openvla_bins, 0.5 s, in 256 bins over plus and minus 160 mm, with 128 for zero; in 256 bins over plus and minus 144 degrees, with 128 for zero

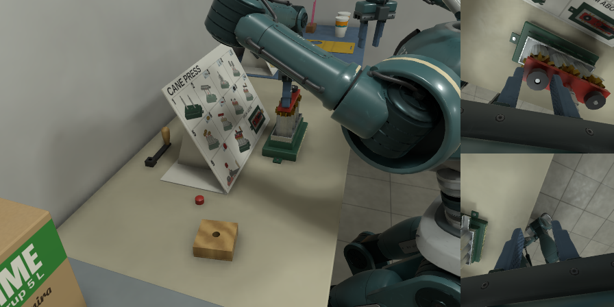R 431 -344 1099, 1 84 55, 97 -15 20, 41. L 153 -149 963, 2 84 54, 16 -54 83, 39. Base. Camera 570, -2 -84 -55

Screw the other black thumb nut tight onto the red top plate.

128 128 128 128 128 128 94 128 128 128 127 96 108 40 128 128 128
